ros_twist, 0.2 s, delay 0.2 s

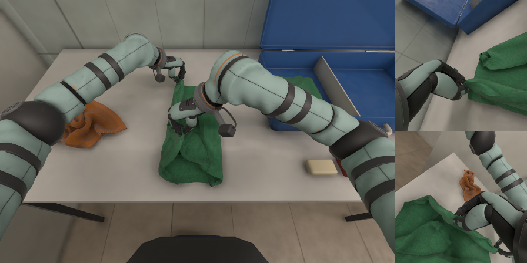R 433 37 124, 1 4 -100, 17 98 4, 0, tips 13 35 103, 17 46 105, 4 44 103. L 701 70 65, 11 -5 -99, -68 72 -12, 0, tips 14 -35 103, 18 -47 104, 3 -48 103. Base. Head 0 44. Camera 187 0 495, 55 0 -84, 0 -100 0

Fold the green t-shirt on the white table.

right_twist: {linear: {x: -0.002, y: -0.094, z: -0.051}, angular: {x: 0.00, y: 0.00, z: 0.00}}
right_gripper: {position: 0.000}
right_thumb: {thumb_x: 0.000, thumb_y: 0.000, thumb_z: 0.000}
right_index: {index_x: 0.000, index_y: 0.000, index_z: 0.000}
right_middle: {middle_x: 0.000, middle_y: 0.000, middle_z: 0.000}
left_twist: {linear: {x: -0.001, y: -0.046, z: -0.022}, angular: {x: 0.00, y: -0.03, z: 0.00}}
left_gripper: {position: 0.000}
left_thumb: {thumb_x: 0.000, thumb_y: 0.000, thumb_z: 0.000}
left_index: {index_x: 0.000, index_y: 0.000, index_z: 0.000}
left_middle: {middle_x: 0.000, middle_y: 0.000, middle_z: 0.000}
cmd_vel: {linear: {x: 0.000, y: 0.000}, angular: {z: 0.00}}
head: {pan: 0.00, tilt: 0.00}
